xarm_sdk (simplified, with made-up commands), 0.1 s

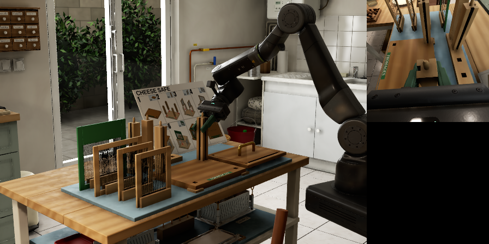R 496 338 155, -24 78 -57, 96 29 0, 30. Base. Camera -988 1237 535, 85 -48 -20, -49 -87 0
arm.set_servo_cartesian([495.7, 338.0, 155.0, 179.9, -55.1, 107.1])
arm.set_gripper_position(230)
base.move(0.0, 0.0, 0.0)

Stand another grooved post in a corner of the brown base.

arm.set_servo_cartesian([496.2, 337.9, 154.1, 180.1, -55.1, 106.8])
arm.set_gripper_position(385)
